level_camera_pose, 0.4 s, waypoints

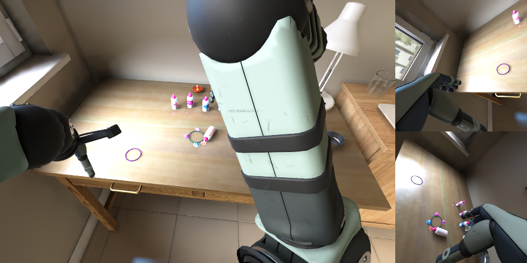R 71 373 437, 0 100 0, -63 0 78, 56, tips 13 -8 104, 13 85 105, 5 37 63, -8 34 55. L -260 380 268, 0 100 0, 62 0 -78, 81, tips 13 10 103, 18 -89 104, 3 -89 105, -11 -90 102. Camera 616, 0 73 68, 100 0 0
R518593359500600500437500578056t500500500i500500500m500500500r500500500 L435595317500600500562500422081t500500500i500500500m500500500r500500500

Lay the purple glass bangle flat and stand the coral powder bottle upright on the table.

R499604359500600500431500573031t500518487i500483486
